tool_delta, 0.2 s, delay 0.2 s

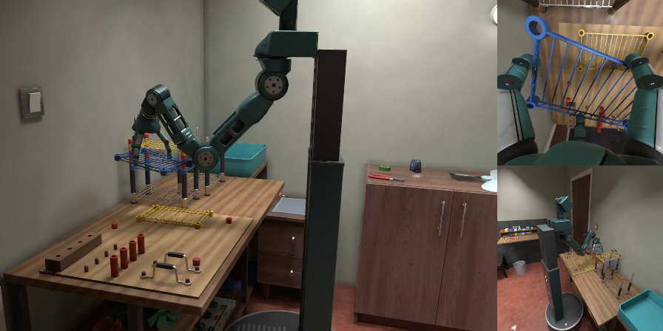R -368 356 1532, -5 100 7, 74 8 -67, 148, tips 0 -81 152, 71 41 152, -74 43 151. Base. Camera 603, 0 24 97, 100 -2 0

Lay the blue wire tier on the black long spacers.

R547420451504503515486t498520504i459485505m546476506
